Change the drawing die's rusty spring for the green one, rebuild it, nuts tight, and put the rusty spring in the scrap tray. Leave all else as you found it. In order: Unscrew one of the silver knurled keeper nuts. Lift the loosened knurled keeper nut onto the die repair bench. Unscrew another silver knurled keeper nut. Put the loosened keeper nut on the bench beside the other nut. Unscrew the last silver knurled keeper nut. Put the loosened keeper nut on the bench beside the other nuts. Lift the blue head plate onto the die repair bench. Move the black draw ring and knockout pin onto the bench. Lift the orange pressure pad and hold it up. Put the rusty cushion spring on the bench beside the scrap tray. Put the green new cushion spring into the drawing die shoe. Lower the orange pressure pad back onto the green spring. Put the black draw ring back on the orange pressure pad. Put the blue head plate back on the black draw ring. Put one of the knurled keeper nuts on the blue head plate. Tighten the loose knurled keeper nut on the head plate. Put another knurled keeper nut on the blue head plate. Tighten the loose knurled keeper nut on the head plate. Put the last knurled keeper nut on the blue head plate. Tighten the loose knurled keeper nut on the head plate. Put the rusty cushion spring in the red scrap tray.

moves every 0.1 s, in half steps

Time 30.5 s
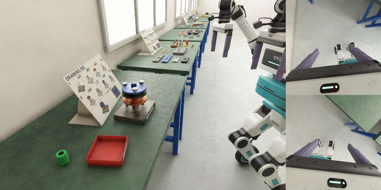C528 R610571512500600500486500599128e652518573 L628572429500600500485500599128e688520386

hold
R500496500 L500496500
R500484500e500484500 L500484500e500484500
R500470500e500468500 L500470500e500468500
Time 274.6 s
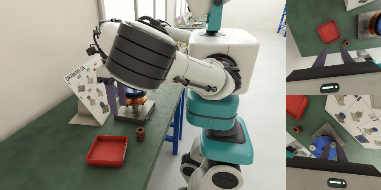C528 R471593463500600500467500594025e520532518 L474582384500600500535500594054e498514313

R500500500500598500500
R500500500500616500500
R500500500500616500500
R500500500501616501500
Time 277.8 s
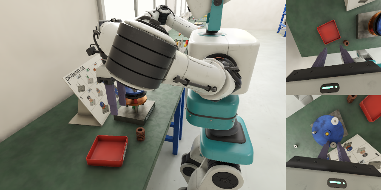C528 R471593463500600500425500434034e525513513 L474582384500600500535500594054e498514313

R500500500500384500500
R500500500500384500500e497518508
R500502500500384500500
R500502500500384500500
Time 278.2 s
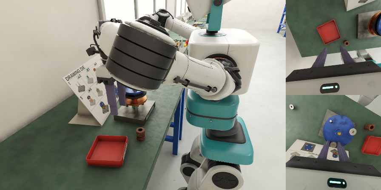C528 R471593463500600500503500400034e524518515 L474582384500600500535500594054e498514313

R500500500500384500500
R500500500500384500500
R500500500500384500500e497514506
R500500500500384500500
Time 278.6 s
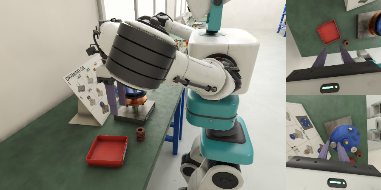C528 R471593463500600500579500439034e523522517 L474582384500600500535500594054e498514313

R500500500500386500500
R500502500499386499500
R500500500500384500500
R500500500500384500500e499508501
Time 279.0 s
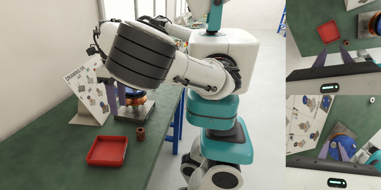C528 R471593463500600500598500521034e522526518 L474582384500600500535500594054e498514313

R500500500500384500500
R500500500500384500500
R500500500500384500500
R500500500500384500500
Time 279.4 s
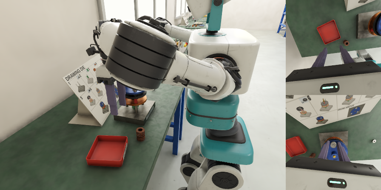C528 R471593463500600500546500589034e521529518 L474582384500600500535500594054e498514313

R500500500501384499500
R500500500500384500500e497508500
R500500500500392500467
R500500500500432500500
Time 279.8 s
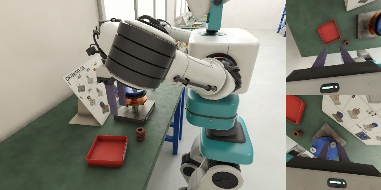C528 R471593463500600500467500594034e521532519 L474582384500600500535500594054e498514313

R500500500500476500500
R500500500501496501500
hold
R500500500500500500500
hold
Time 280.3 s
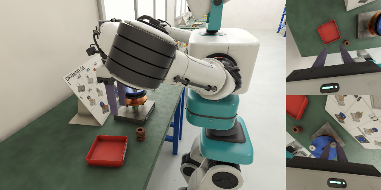C528 R471593463500600500462500593025e521532519 L474582384500600500535500594054e498514313

hold
hold
R500500500500550500500
R500500500500598500500
R500500500500614500500e503484497
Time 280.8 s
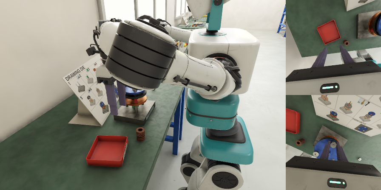C528 R471593463500600500509500600025e521531519 L474582384500600500535500594054e498514313

R500500500500616500500
R500500500500616500500
R500500500500616500500
R500500500500616500500
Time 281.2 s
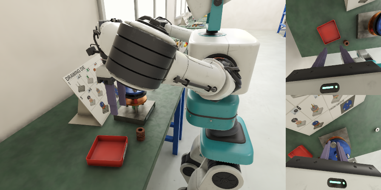C528 R471593463500600500582500557025e521528518 L474582384500600500535500594054e498514313

R500500500500616500500e502484496
R500500500500616500500
R500500500500616500500
R499500499500616500500e503480494
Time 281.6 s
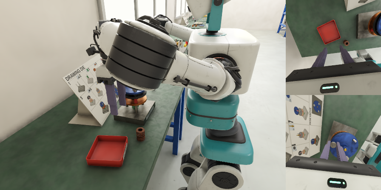C528 R471593463500600500599500483025e522525518 L474582384500600500535500594054e498514313

R499500499500616500500
R499500499500616500500
R499500499500616500500
R499500499500616500500e506476492
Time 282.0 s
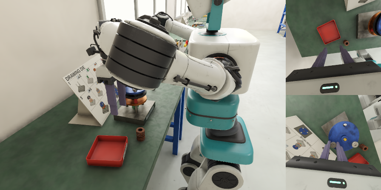C528 R471593463500600500540500408025e523521517 L474582384500600500535500594054e498514313

R499500499500616500500
R499500499500616500500
R497500500500616500500
R499500501500616500500
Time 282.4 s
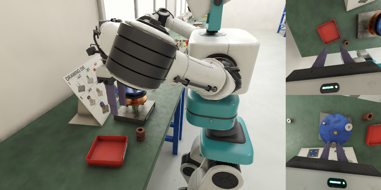C528 R471594463500600500455500411025e524517515 L474582384500600500535500594054e498514313

R499500501500616500500
R499500501500616500500
R499500501501616501500e506470483
R499500501501618501500
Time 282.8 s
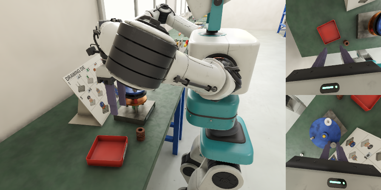C528 R471594463500600500402500478025e525512513 L474582384500600500535500594054e498514313

R499500501500610500510
R499500501500566500509
R499500501501522499500
hold
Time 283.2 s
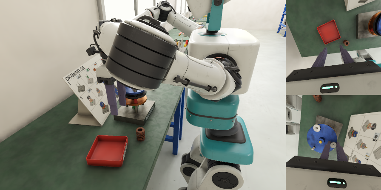C528 R471594463500600500402500519028e526509510 L474582384500600500535500594054e498514313

R499500501500500500500
hold
R501500499500492500500
R501500499500450500500
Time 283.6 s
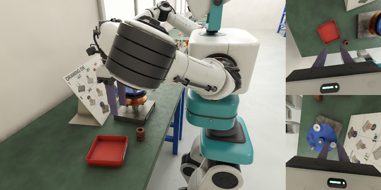C528 R471594463500600500401500512034e526509511 L474582384500600500535500594054e498514313

R500500500500406500500
R501502501500388500500
R500502500500386500500
R500500500500384500500e495520510
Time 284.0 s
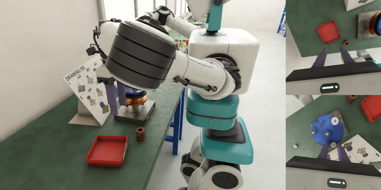C528 R471594463500600500425500434034e524514514 L474582384500600500535500594054e498514313

R500498500500384500500
R500500500500384500500
R500500500500384500500
R500500500500384500500
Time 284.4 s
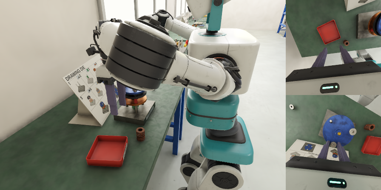C528 R471593463500600500503500400034e523519515 L474582384500600500535500594054e498514313

R500500500500384500500e498514507
R500502500500384500500
R500500500500384500500
R500500500499386499500
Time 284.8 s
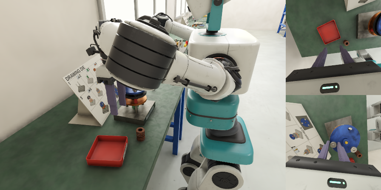C528 R471593463500600500579500439034e522523517 L474582384500600500535500594054e498514313

R500500500499386499500
R500500500500384500500e497512503
R500500500500384500500
R501500499500384500500
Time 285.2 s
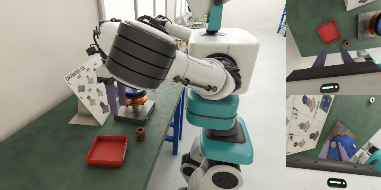C528 R471593463500600500598500521034e522526518 L474582384500600500535500594054e498514313

R500502500500384500500
R500500500500384500500
R500500500500384500500e499508501
R500500500500384500500
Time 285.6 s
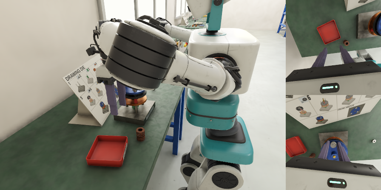C528 R471594463500600500546500589034e521529518 L474582384500600500535500594054e498514313

R500500500500384500500
R500500500500384500500
R500502500500392500467
R500500500500432500500
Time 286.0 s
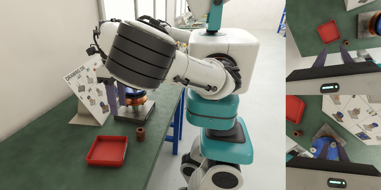C528 R471594463500600500467500594034e521532519 L474582384500600500535500594054e498514313

R500500500500476500500
hold
hold
R500500500500500500500
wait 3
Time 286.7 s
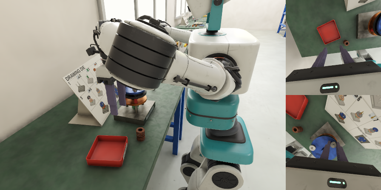C528 R471594463500600500463500593024e521533519 L474582384500600500535500594054e498514313

R500500500500546500500
R500500500500594500500e503482497
R500500500501610499500
R500500500501610499500
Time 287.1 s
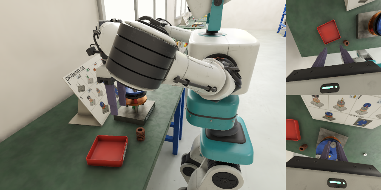C528 R471594463500600500527500596024e521530518 L474582384500600500535500594054e498514313

R500500500500612500500
R500500500500606500500
R500500500500580500500
R500500500500552500500
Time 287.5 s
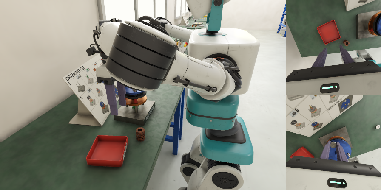C528 R471594463500600500582500557024e521529518 L474582384500600500535500594054e498514313

R500500500500540500500
R500500500500538500500
R500500500500536500500
R500500500500542500500
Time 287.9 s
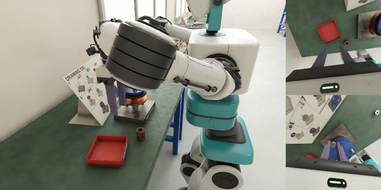C528 R471594463500600500595500531024e522528518 L474582384500600500535500594054e498514313

R500500500501568499500e502486496
R500500500501590499500
R500500500500576500500
R500500500500552500500
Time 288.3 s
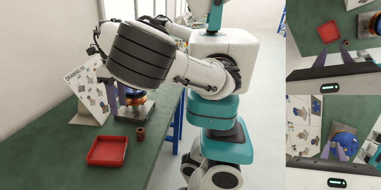C528 R471594463500600500597500477024e522525518 L474582384500600500535500594054e498514313

R500500500500540500500
R500500500500536500500
R500500500500536500500
R500500500500542500500
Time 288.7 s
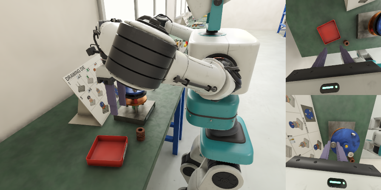C528 R471594463500600500586500450024e522525518 L474582384500600500535500594054e498514313

R500500500500568500500e503484494
R500500500500596500500
R500500500500608500500
R500500500500610500500
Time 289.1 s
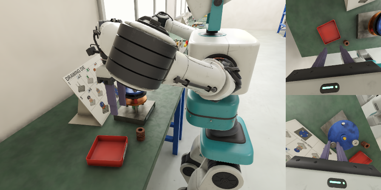C528 R471594463500600500532500405024e523521517 L474582384500600500535500594054e498514313

R500500500500612500500
R500500500500606500500e503478492
R500500500500574500500
R500500500500540500500
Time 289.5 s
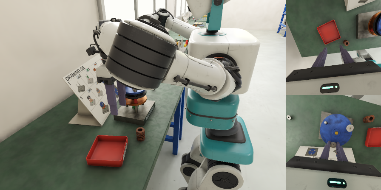C528 R471594463500600500468500405024e524517515 L474582384500600500535500594054e498514313

R500500500500524500500
R500500500500522500500
R500500500500522500500
R500500500500524500500
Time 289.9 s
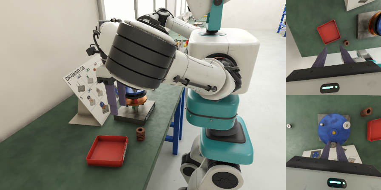C528 R471594463500600500452500412024e524517515 L474582384500600500535500594054e498514313

R500500500500540500500
R500500500500554500500
R500500500500546500500
R500500500500530500500
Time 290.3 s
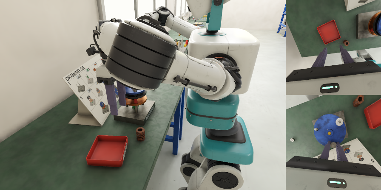C528 R471594463500600500427500432024e524515514 L474582384500600500535500594054e498514313

R500500500500524500500
R500500500500492500500
hold
hold
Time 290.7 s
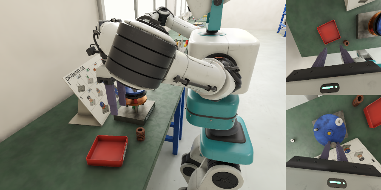C528 R471594463500600500428500431024e524515514 L474582384500600500535500594054e498514313

hold
hold
R500500500500526500500
R500500500500556500500
R500500500500570500500
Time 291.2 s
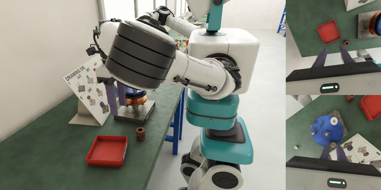C528 R471594463500600500412500452025e524514514 L474582384500600500535500594054e498514313

R500500500500572500500
R499500501500572500500
R499500501500568500500
R500500500500542500500
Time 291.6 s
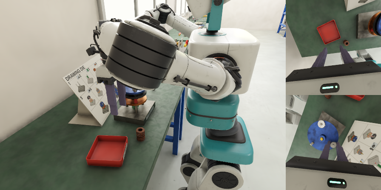C528 R471594463500600500400500499025e525512512 L474582384500600500535500594054e498514313

R500500500
R500500500500502500500
hold
R500500500500502500514
hold
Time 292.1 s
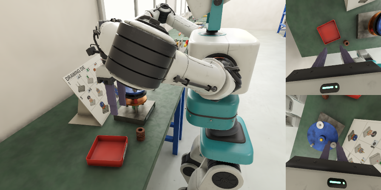C528 R471594463500600500400500501025e525511512 L474582384500600500535500594054e498514313

R500500500500500500500
hold
R500498500
R500482500
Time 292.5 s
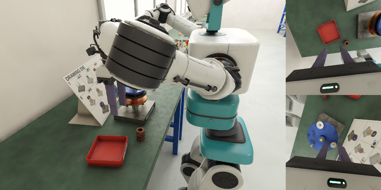C528 R471594463500600500400500501039e525511512 L474582384500600500535500594054e498514313

R500464500
R501456501
R504454504500498500500
R515462525500492500500
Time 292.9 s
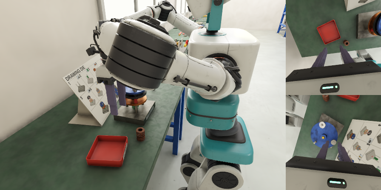C528 R471585463500600500400500501039e527508512 L474582384500600500535500594054e498514313

R527474546500484500500e537486537
R542482568500460500500
R551488581500438500500
R555492588501422499500
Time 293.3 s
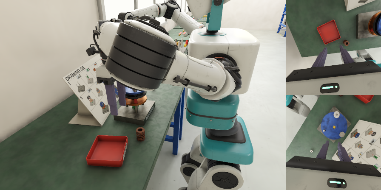C528 R479580477499600500404499472039e538507525 L474582384500600500535500594054e498514313

R557496590501414499500
R557498590501412499500
R557500590501410499500
R557508590501410499500e573538552
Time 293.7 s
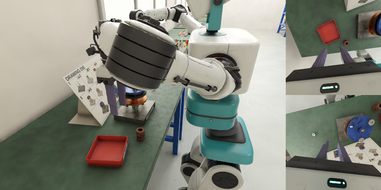C528 R491580497499600500442499419039e554515540 L474582384500600500535500594054e498514313

R555518588501410499500e575540545
R554530584501410499500
R550544579501412499500
R544560571501412499500
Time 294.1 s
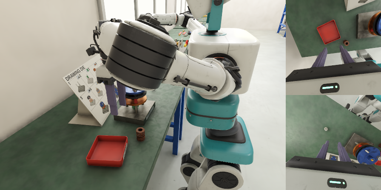C528 R503586516499600500505500400039e570526550 L474582384500600500535500594054e498514313

R536574559501410499500
R528586548501410499500
R523594536501412499500e532536508
R516598526500420500500e520524503
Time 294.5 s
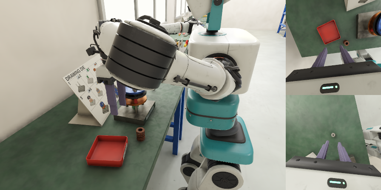C528 R510605527500600500566500425039e580537553 L474582384500600500535500594054e498514313

R509596516500434500500
R505580509501458501500
R503562503501478501500
R501538501
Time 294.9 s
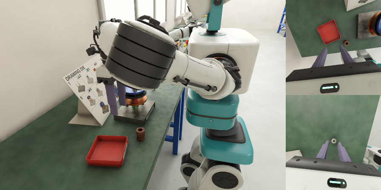C528 R511621529500600500587500452039e581541553 L474582384500600500535500594054e498514313

R499518501
R500508500
hold
hold
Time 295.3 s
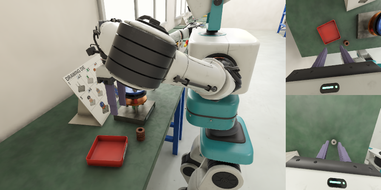C528 R511625529500600500588500453039e581541553 L474582384500600500535500594054e498514313

hold
hold
R501510499
R501522499
R501532499
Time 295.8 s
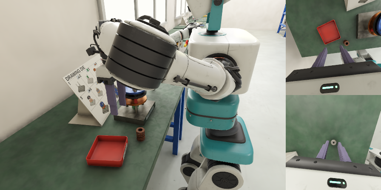C528 R512628529500600500588500453039e580542554 L474582384500600500535500594054e498514313

R501534499500502500500
R501528501
R501520501500502500462
R500510500
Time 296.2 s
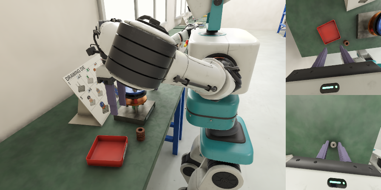C528 R512634529500600500588500452039e579543554 L474582384500600500535500594054e498514313

R499504499500498500500
hold
R500500500
hold
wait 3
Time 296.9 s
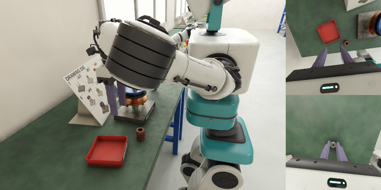C528 R512634529500600500588500453024e579543553 L474582384500600500535500594054e498514313

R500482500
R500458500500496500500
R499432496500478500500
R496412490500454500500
